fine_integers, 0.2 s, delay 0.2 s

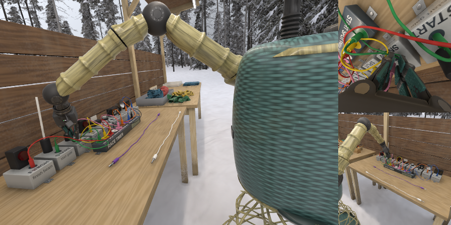R 910 3 104, 27 -38 -88, 81 59 0, 12. Base. Camera 251 591 368, 28 -92 -26, -96 -26 -9
91020,325,10354,12187,24013,-3084,1247,0,0,0

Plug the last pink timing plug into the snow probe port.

91064,297,8776,13072,25981,-1735,0,1,0,-1
